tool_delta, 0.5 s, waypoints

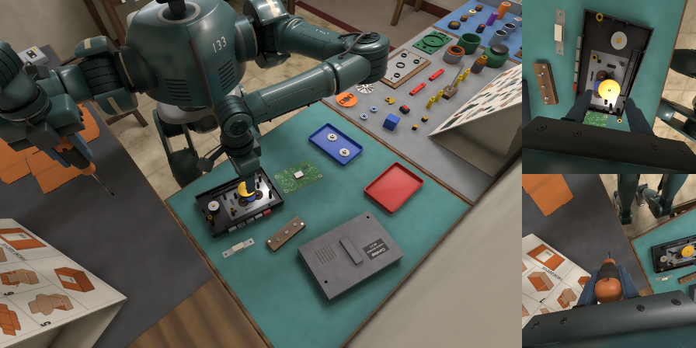R -381 426 343, -1 100 3, 91 0 41, 32. L -72 595 393, 1 100 -1, -46 1 89, 58. Base. Camera 676, -4 83 56, 100 5 0

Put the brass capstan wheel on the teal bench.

R500500500500500500469 L500500544500500500500 B500500500
